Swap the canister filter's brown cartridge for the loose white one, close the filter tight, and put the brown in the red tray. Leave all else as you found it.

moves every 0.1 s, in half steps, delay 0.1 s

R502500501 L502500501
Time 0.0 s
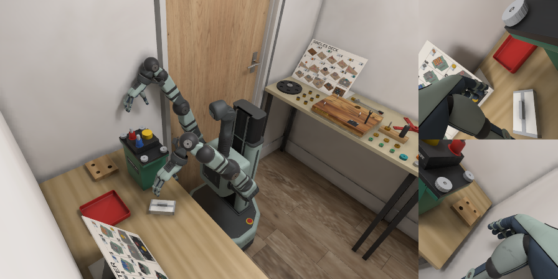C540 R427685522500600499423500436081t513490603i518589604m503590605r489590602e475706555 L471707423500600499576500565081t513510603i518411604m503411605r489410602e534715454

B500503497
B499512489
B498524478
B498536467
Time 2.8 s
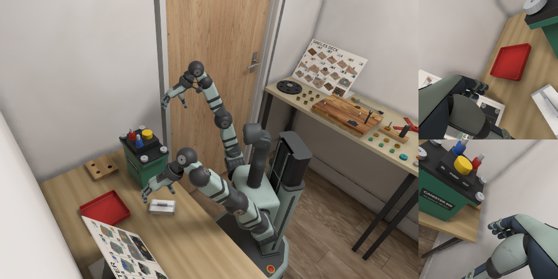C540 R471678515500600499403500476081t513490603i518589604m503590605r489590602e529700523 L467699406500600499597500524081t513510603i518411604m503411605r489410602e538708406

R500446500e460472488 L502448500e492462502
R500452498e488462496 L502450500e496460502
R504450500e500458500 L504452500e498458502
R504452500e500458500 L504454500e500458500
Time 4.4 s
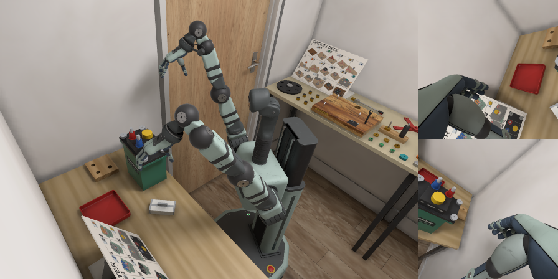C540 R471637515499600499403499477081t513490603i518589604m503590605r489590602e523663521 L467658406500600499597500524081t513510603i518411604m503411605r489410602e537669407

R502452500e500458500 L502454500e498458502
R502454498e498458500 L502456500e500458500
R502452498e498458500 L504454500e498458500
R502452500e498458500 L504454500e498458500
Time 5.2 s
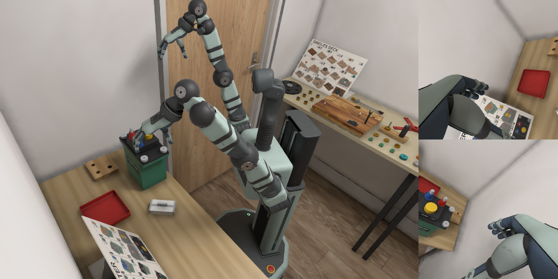C540 R471618515500600499403500476081t513490603i518589604m503590605r489590602e524642522 L467639406500600499597500524081t513510603i518411604m503411605r489410602e537649407

R508484500e510480502 L506486500e498486498
Re496498498 Le496498500
L500500498
hold
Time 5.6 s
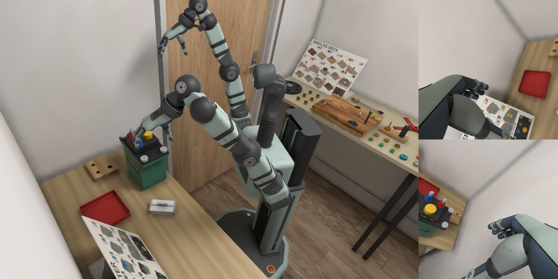C540 R471615515500600499403500476081t513490603i518589604m503590605r489590602e530636523 L467637406500600499597500524081t513510603i518411604m503411605r489410602e538645406

hold
hold
R504496500e496498500 L504496500
R502490500e496492500 L502490500e498492500
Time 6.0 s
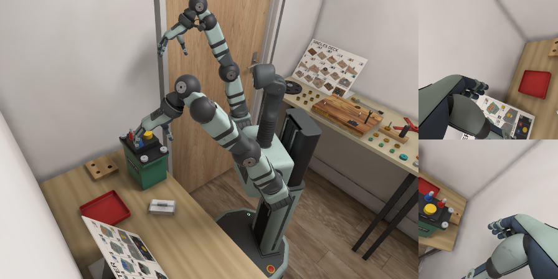C540 R471615515500600499403500476081t513490603i518589604m503590605r489590602e530636523 L467637406500600499597500524081t513510603i518411604m503411605r489410602e538645406

R502482500e496482500 L502482500e498484500
R502474500e498474500 L502474500e498474500
R504464500e498466500 L504464500e498466500
R504456500e486464496 L504456500e496462500
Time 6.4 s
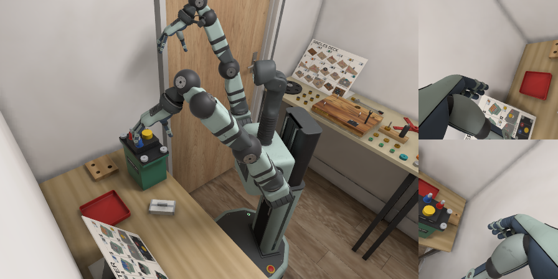C540 R471611515500600499403500476081t513490603i518589604m503590605r489590602e530633523 L467632406500600499597500524081t513510603i518411604m503411605r489410602e538641406

R502450500e452474488 L504450500e492464502
R502448500e454474486 L502450500e490464504
R500452498e482464494 L500452500e494460502
R504452498e498458498 L504454500e498458502
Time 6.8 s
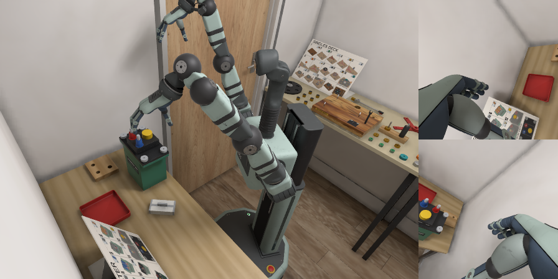C540 R471600515499600499403499477081t513490603i518589604m503590605r489590602e523626522 L467622406500600499597500524081t513510603i518411604m503411605r489410602e537632407

R506450500e500458500 L506450500e498458502
R506452502e498458500 L506452500e498458502
R502454500e498458500 L504456500e498458500
R498456500e498458500 L500458500e498458500
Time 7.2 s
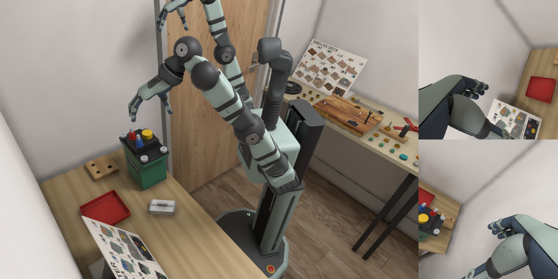C540 R471590515499600499403499477081t513490603i518589604m503590605r489590602e523616521 L467611406500600499597500524081t513510603i518411604m503411605r489410602e537622407

R500454500e498458500 L500458500e498458500
R502454500e498458500 L504456500e498458500
R504454500e500458500 L506454500e498458500
R504454500e500458500 L506454500e498458500
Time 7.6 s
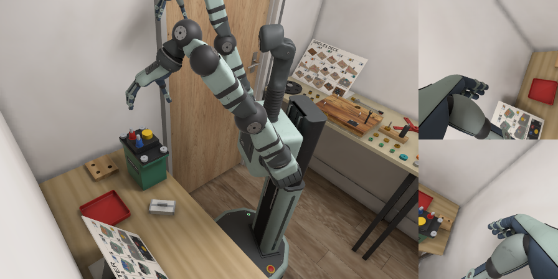C540 R471580515499600499403499477081t513490603i518589604m503590605r489590602e523606521 L467601406500600499597500524081t513510603i518411604m503411605r489410602e537612407

R504450500e500458500 L504452500e496458502
R502450500e498458500 L502452498e498458502
R502454500e498458500 L502456500e498458500
R502454498e498458500 L504456500e498458500
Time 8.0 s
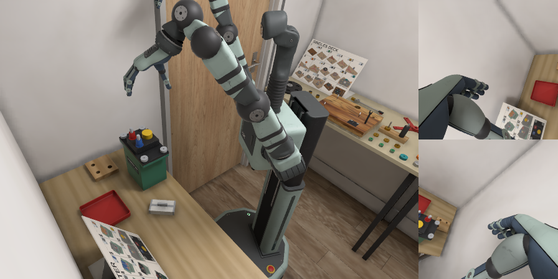C540 R471570515499600499403499477081t513490603i518589604m503590605r489590602e523596521 L467591406500600499597500524081t513510603i518411604m503411605r489410602e537602407

R504452498e498458500 L504454500e498458500
R504452500e498458500 L504454500e498458500
R502452500e498458500 L504454500e498458500
R502454500e498458500 L504456500e498458500
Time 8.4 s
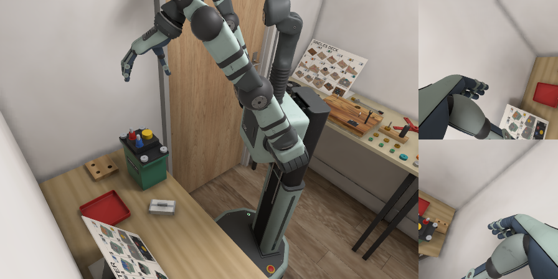C540 R471560515499600499403499477081t513490603i518589604m503590605r489590602e523586521 L467581406500600499597500524081t513510603i518411604m503411605r489410602e537592407

R502456500e498458500 L504458500e500458500
R502458500e500456502 L504460500e500456498
R504462500e530446510 L504464498e502456498
R506468500e550444514 L504470498e504460498
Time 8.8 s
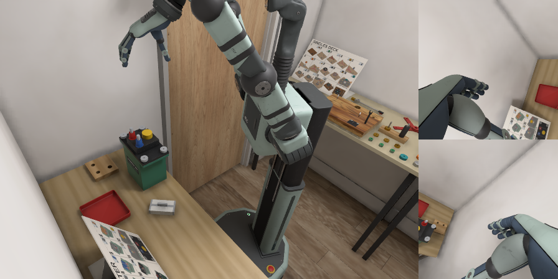C540 R470550515500600499403500476081t513490603i518589604m503590605r489590602e526572522 L467571406500600499597500524081t513510603i518411604m503411605r489410602e537580406

R508478500e528464506 L506476500e500474498
R506486500e502486500 L506486500e496488500
Re494498498
hold
